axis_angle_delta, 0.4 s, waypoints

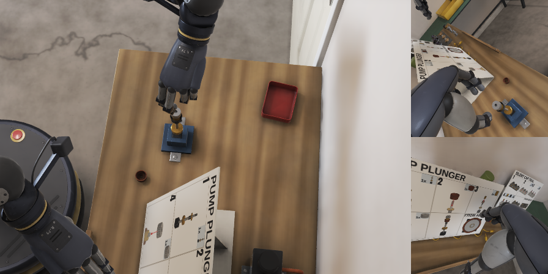R 622 -8 312, 0 0 -100, 100 0 0, 96, tips 15 -12 123, 21 106 124, 4 106 125, -13 107 122, -28 104 102. L 509 350 221, 0 0 -100, -30 96 0, 41, tips 15 -20 124, 23 -76 125, 6 -77 125, -10 -40 65, -22 -39 59. Base. Camera 927 -73 1360, -25 31 -92, 77 64 1

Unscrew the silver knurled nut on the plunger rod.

right position: 0.1 0.0 0.0
left position: 0.5 -0.6 -2.4; rotation: 0.00 0.01 -1.00 16.6; gripper: 3.2; thumb: 0.0 -0.7 0.0; index: 0.0 0.7 0.0; middle: 0.0 0.6 0.0; ring: 0.0 0.0 0.1; little: 0.1 0.0 0.1
base: 0.0 0.0 0.0
